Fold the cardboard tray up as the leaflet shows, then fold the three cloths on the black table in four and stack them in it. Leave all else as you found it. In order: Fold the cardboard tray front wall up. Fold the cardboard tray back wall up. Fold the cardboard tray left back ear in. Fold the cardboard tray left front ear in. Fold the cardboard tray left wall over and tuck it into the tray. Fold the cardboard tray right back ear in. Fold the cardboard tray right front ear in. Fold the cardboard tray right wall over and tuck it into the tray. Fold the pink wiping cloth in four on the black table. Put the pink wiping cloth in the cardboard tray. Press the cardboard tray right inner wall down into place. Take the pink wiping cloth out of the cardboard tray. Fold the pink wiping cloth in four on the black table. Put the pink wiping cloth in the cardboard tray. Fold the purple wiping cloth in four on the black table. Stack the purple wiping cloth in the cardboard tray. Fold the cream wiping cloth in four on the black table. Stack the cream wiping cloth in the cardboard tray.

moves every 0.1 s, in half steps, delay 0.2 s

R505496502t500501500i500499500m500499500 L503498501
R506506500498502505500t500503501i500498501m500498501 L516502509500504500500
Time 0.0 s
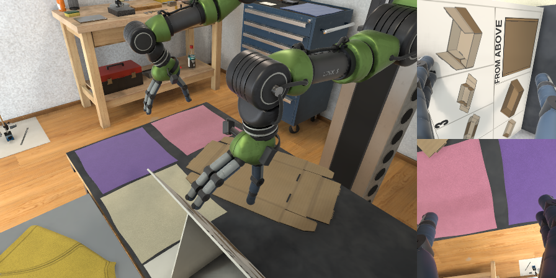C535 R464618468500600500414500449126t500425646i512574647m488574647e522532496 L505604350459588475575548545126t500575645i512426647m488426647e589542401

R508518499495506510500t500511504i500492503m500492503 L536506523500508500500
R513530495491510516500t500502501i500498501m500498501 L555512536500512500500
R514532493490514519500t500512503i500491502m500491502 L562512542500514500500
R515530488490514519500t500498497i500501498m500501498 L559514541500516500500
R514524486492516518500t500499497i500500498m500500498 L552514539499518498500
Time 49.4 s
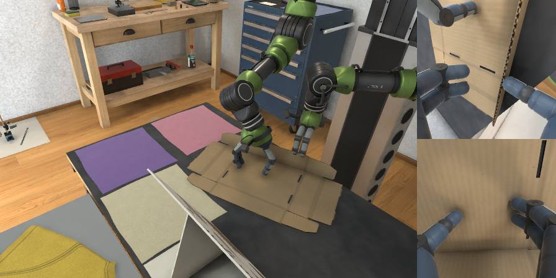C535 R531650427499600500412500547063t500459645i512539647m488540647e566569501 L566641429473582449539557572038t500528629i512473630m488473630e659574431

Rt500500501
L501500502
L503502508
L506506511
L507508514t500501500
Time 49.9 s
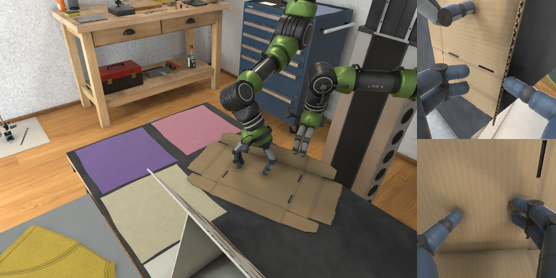C535 R531650427500600500412500547063t500459645i512539646m488540647e566569501 L566641429473582450539557572039t500529629i512473630m488473630e659574431

Rt500499500i500499500 L507508513
L505506509
hold
Ri500500501 Lt500499500
hold
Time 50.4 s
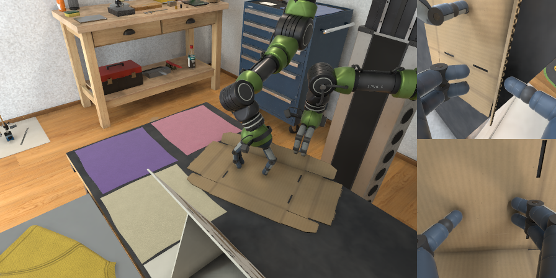C535 R531650427500600500412500547063t500459645i512539646m488540646e566569501 L567642431473582449539557572040t500530629i512473630m488473630e659574430

hold
L496498489
L492496477
L484494467
Ri500501500 L482492466
L479494465
L481496464
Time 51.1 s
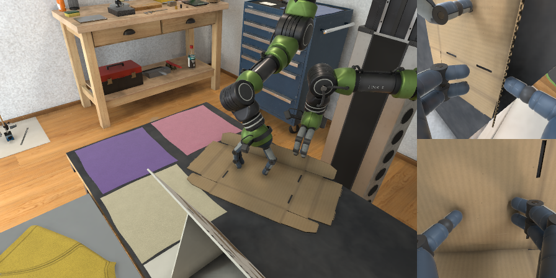C535 R531650427499600500412499547063t500459645i512539647m488540647e566569501 L566642428473582450539557572039t500529629i512473630m488473630e659574431

L482502466
L482508468t500499500
L484510474
Rt500498501 L488510477
L490508484t500497500
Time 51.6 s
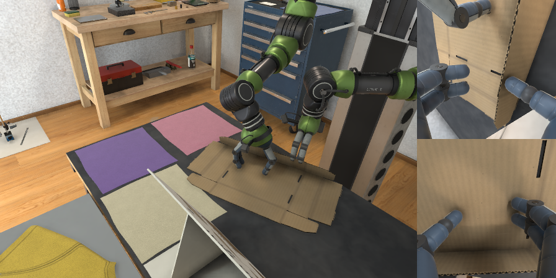C535 R531650427499600500412500547063t500459645i512539646m488540647e566569501 L562641421473582450539557572041t500531630i512473630m488473630e656574433

Ri500502501
Rt500498500 Lt500496499
L499502498
hold
Rm500501501 L499502498t500497500
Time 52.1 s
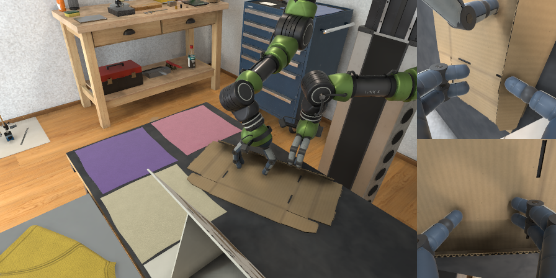C535 R531650427500600500412500547063t500459646i512539647m488540647e566569501 L561643418473582450539557572040t500530629i512473630m488473630e654574433

L498504494
L495508491
L494510489
L494512489t500499501
Ri500502500 L493512487
R505518507 L493514487t500501502
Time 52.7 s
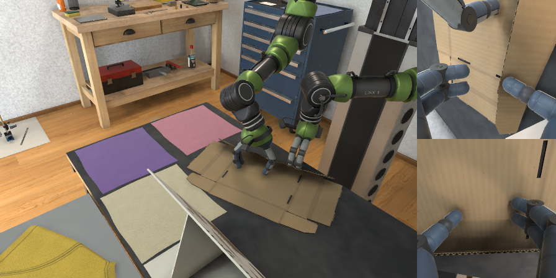C535 R531650427499600500412499547064t500459646i512540647m488540647e566569501 L560643418473582450539557572038t500527628i512473630m488473630e654575433

L492518488
L500500500500500500500t500503502
Rm500500501 Lt500504503
Ri500501500 L500498500t500505504
Lt500505503
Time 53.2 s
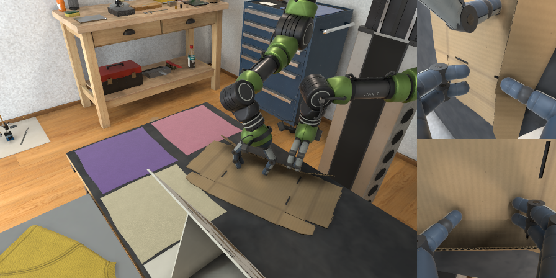C535 R531650427499600499412500547065t500458645i512541647m488541647e566568501 L560644417473583451539556573036t500525627i512473630m488473630e653575434

Lt500505503
Rt500500501i500501500 Lt500505503
Rt500500501i500500501 Lt500506503
Rt500501500 L497504499496500501500
hold
Lt500506502
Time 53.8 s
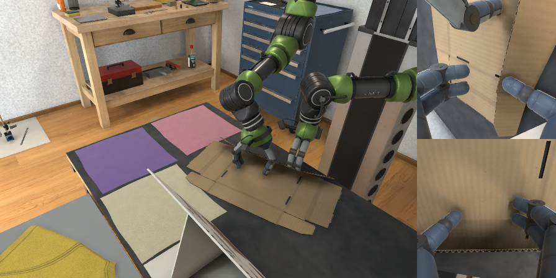C535 R531650427500600500412500547065t500458646i512541647m488540647e566568501 L560643417473583451539556573038t500527629i512473630m488473630e653575434

Lt500506502
Ri500499500 Lt500506502
Rm500499501
L500506500
Lt500505502
hold
hold
Ri500498500
Lt500504502
Rt500502500
hold
Rm500499501
hold
Lt500503502
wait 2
Ri500497500
Rt500503500
Lt500503502
hold
Rt500503501
Ri500497501
hold
Rt500503500m500498501
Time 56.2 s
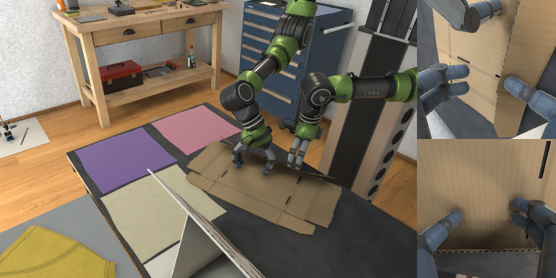C535 R531650427499600500412499547065t500458645i512540646m488540646e566569501 L560643417473582450539557572040t500530630i512473630m488473630e653575433

hold
hold
Ri500498500 Lt500502501
hold
Rt500504500
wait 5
Rm500497501 Lt500502502
hold
hold
L499502498498498501500
Ri500499500 L500498500496498501500
L503494508
L509490518
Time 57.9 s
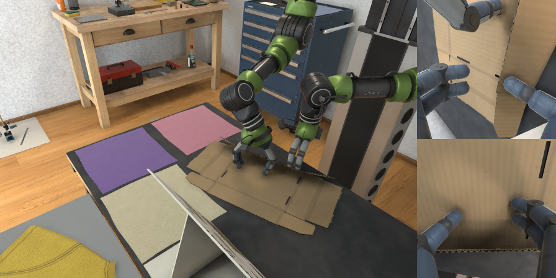C535 R531650427499600500412500547064t500459646i512540647m488540647e566569501 L560643417473582450539557572040t500529630i512473630m488473630e653575433

L516490528t500501500
L520492533
L521496535
L520500533
Rt500504499 L519504529t500499499
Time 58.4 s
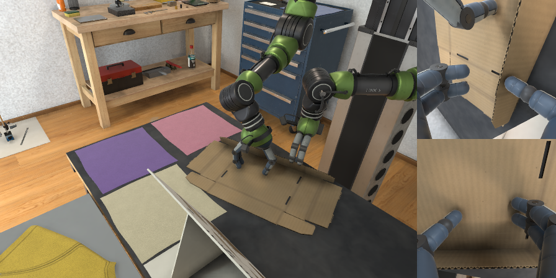C535 R531650427500600500412500547064t500459646i512540647m488540647e566569501 L562641421473581449538558572041t500531631i512473630m488473630e656574433

L518506527
L516506522t500498499
Rt500502500m500497501 L513508519
L510506511
Rt500500501
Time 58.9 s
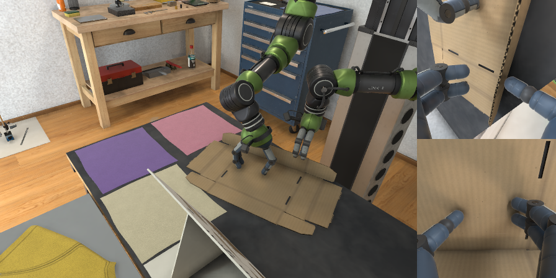C535 R531650427499600500412499547061t500461645i512539646m488540646e566569501 L566642427473581448538559571040t500530630i512473630m488473630e659574431

Ri500500501
L501500502
Rt500499501
R507516508
Rt500498500
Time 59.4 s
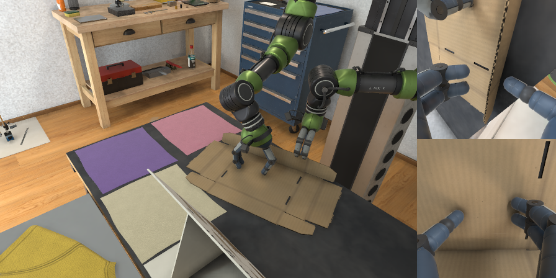C535 R531650427499600500412500547061t500461645i512539647m488540647e566569501 L567643428473581448538558572039t500529629i512473630m488473630e660574431

Rt500498500i500501500e501514504 L500498500e500512500
Rt500497500e505528507 Le500524500
Rm500498501e508540510 Le502536499
Rt500497501e508546510 Le502540499
Rt500496501i500502501e506546511 L501500502e502542499
Re505542509 Le500540500
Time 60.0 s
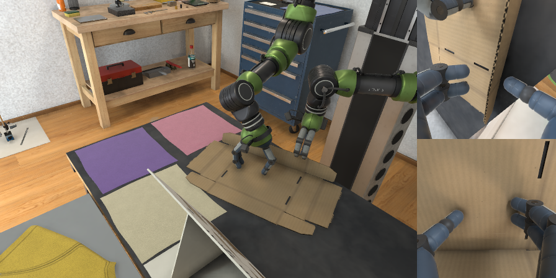C535 R531650427499600500412499547061t500461645i512539646m488539647e567572502 L567642428473581449538558572039t500529629i512473630m488473630e660577431

Re505534507 Le500532500
R508518506t500496500i500503500m500499501
hold
R508516506t500495500
Ri500503500
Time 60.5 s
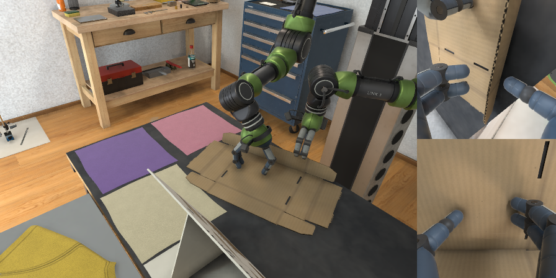C535 R531650427499600500412500547062t500460646i512539647m488539647e568580503 L567642428472581449538558572039t500529629i512473630m488473630e661584430

Rm500499501
R506516506
R506518506
hold
R506522506
R506526506
Ri500501501
R506528506t500498500
Ri500500501
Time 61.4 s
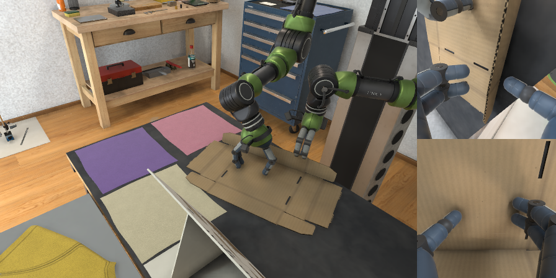C535 R531650427499600500412500547065t500458645i512541646m488540646e567580503 L567642428473581448538558572039t500529629i512473630m488473630e661584430

hold
Rt500498501
hold
Rm500500501
Rt500499501i500499501
hold
L502496499500504500500
L506484500499514498500
L513472500499526498500
Ri500498501 L515464499502532499500
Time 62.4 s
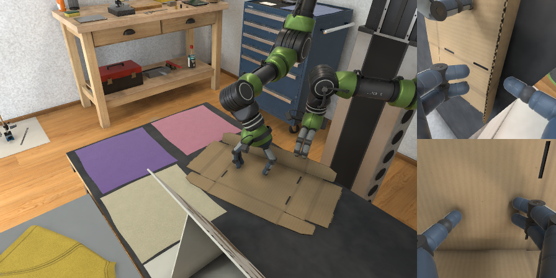C535 R531650427499600499412500547065t500458645i512541647m488540646e567580503 L567642429472581449539558571039t500529629i512473630m488473630e661584430

L516464498502534499500
Rm500500502 L516468497502534499500
Rt500499501 L513476493499534498500
L510484492499534498500
Ri500497501 L509492488499534498500
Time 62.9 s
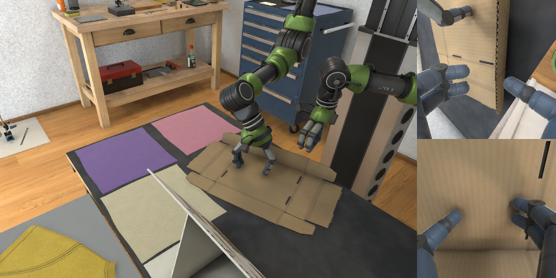C535 R531650427499600499412500547065t500458646i512541647m488540646e567580503 L570635429462582456554558562039t500529629i512473630m488473630e667583430

L509496484500536500500
Ri500497500m500500501 L507500478500536500500
L508500476500536500500
L509500471500536500500
Rt500499500i500496500 L509500467500538500500
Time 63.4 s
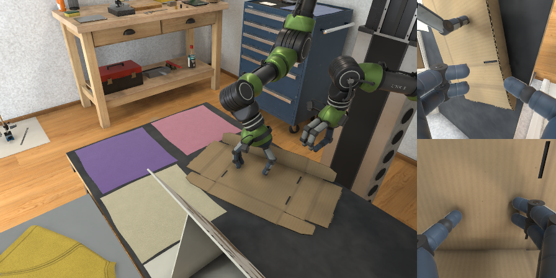C535 R531650427499600500412500547065t500458646i512541647m488540647e567580503 L573633426452582468568557545039t500529629i512473630m488473630e673581432

Rt500499500 L512502462500538500500
Rt500500501 L511502460500540500500
Rt500501500 L510500456500540500500
L509500454497540499500
L509500454497540499500
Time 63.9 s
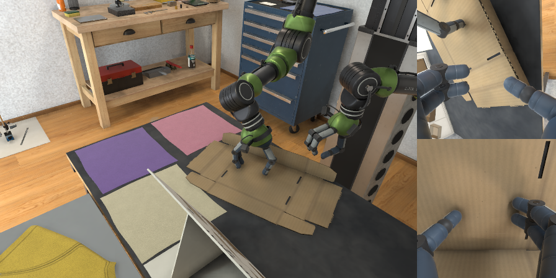C535 R531650427499600500412500547065t500458646i512541647m488540646e567580503 L575633420445582483578557525039t500529629i512473630m488473630e676580439

Ri500495500 L509500454499540498500
L507500455500542500500
L505500454500542500500
L502502457500544500500
Rt500501501 L499502460499544498500
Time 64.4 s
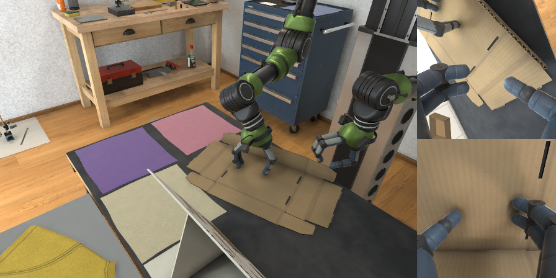C535 R531650427499600500412499547065t500458645i512541646m488540646e567580503 L577633410443582500582557500039t500529629i512473630m488473630e672580447

Ri500494501 L495500463497544499500
L493500469497544499500
L488500472500544500500
L484502478500544500500
L479502482500544500500
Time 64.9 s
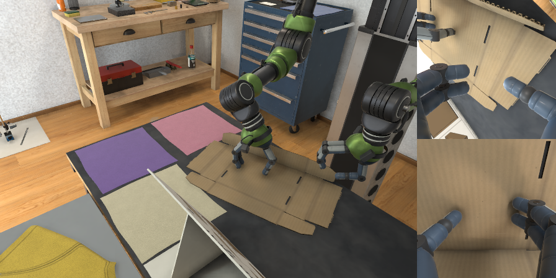C535 R531650427499600500412500547065t500458645i512541647m488540646e567580503 L577633402446582519577557473039t500529629i512473630m488473630e663583447

Ri500493500 L474502482499544498500
L469502479499544498500
L467502478500544500500
L470502481500538500500
Ri500493500 L481502488
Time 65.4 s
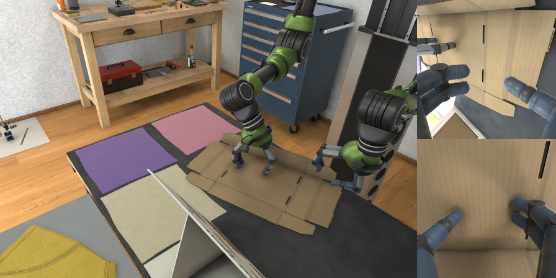C535 R531650427499600499412500547065t500458646i512541647m488540646e567580503 L573633398455582536564557449039t500529629i512473630m488473630e653585441

Rt500502501
hold
Rm500501502
Ri500492500
Rt500502500 L492502496500508500500
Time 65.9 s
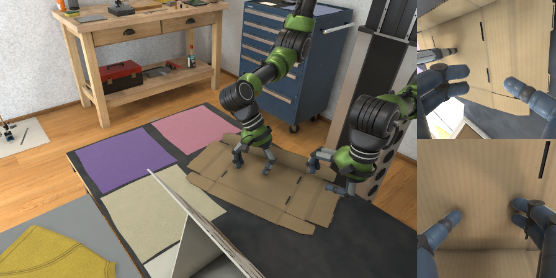C535 R531650427500600499412500547065t500458646i512541647m488540646e567580503 L569634396462582543555557439039t500529629i512473630m488473630e648586437

Ri500494500 L481502488500522500500
L467504480500534500500
Ri500497500 L459506474500540500500
Rm500500501 L455506474500542500500
Ri500498500 L455506474500542500500
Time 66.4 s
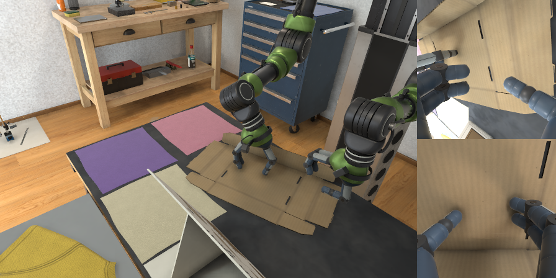C535 R531650427499600500412499547063t500459646i512537647m488540647e567580503 L566634394468582547546557432039t500529629i512473630m488473630e644586434

L455506474500542500500
Ri500499500 L456508473500542500500
L456508473498542501500
Ri500500501 L457508475498540501500
L458508477498540501500
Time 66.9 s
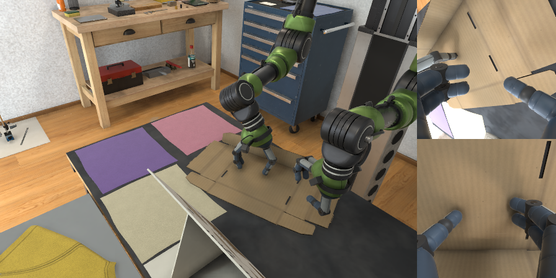C535 R531650427500600500412500547063t500459645i512537646m488541646e567580503 L557636388484582555523558421039t500529629i512473630m488473630e631585424

Ri500501501m500499502 L460508478500538500500
L458508479500538500500
Ri500502501 L458508483500536500500
L452510490500536500500
L446512498500536500500
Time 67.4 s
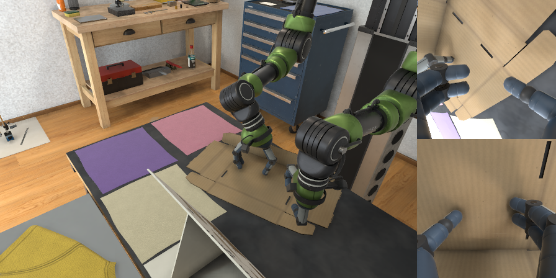C535 R531650427499600500412500547063t500459645i512538646m488541646e567580503 L549638383501582558499558418039t500529629i512473630m488473630e620581416

Ri500503500 L441514506500536500500
Rt500501500 L439516513500536500500
Ri500504501m500498502 L436516518500536500500
L438518522500534500500
Rt500500501i500504501 L440520523500534500500
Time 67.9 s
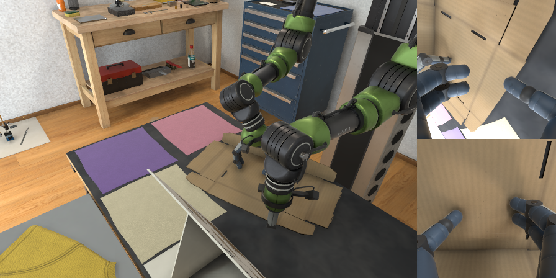C535 R531650427499600500412499547063t500459645i512538646m488541646e567580503 L537641384518581556477558422039t500529629i512473630m488473630e606575411

Ri500505501 L444524526500532500500
L448528527501526502500
L452534528501516502500
Ri500506500m500497501 L464532525
L478522516
